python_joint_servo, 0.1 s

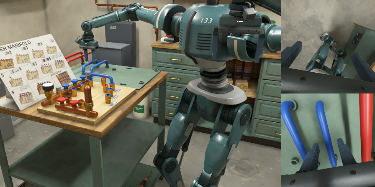R joints 45 99 -69 60 108 -73 -70, 245 -737 940, 0 0 -100, 51 -86 0, 40. L joints 128 78 -87 129 -57 115 -86, 270 309 1186, 0 1 -100, 58 -82 0, 110. Torso joints 430. Base. Camera 968 781 1399, -55 -74 -39, -81 59 0
right.servo_j([0.792, 1.720, -1.206, 1.049, 1.879, -1.279, -1.228])
right.gripper.move(0.040)
left.servo_j([2.228, 1.359, -1.512, 2.246, -0.989, 2.010, -1.506])
left.gripper.move(0.110)
torso.move(0.430)
base.move(0.000, 0.000, 0.000)

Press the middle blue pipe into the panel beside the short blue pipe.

right.servo_j([0.775, 1.699, -1.241, 1.035, 1.903, -1.233, -1.237])
